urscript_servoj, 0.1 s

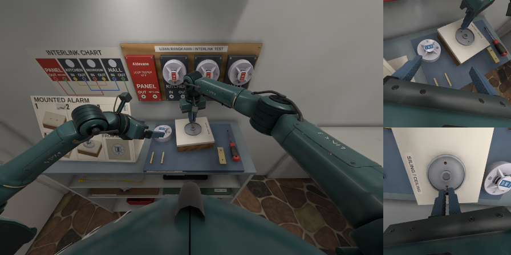R joints 80 -1 -83 43 -103 85 -154, 597 -9 922, 5 1 -100, -30 95 0, 8. L joints 34 52 -36 129 -127 69 20, 463 155 994, 56 -42 -71, -59 -81 2, 105. Torso joints 420. Base. Head -1 45. Camera 111 -1 1350, 71 -1 -71, -1 -100 0
servoj([1.4048, -0.0192, -1.4550, 0.7451, -1.7955, 1.4835, -2.6896]) # right
rq_move(236) # right
servoj([0.5878, 0.9145, -0.6254, 2.2432, -2.2165, 1.2024, 0.3573]) # left
rq_move(12) # left
set_torso([0.420])
set_base([0.000, 0.000, 0.0000])
set_head([-0.0094, 0.7853])

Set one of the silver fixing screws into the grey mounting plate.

servoj([1.4003, -0.0210, -1.4570, 0.7409, -1.7971, 1.4782, -2.6905]) # right
rq_move(243) # right
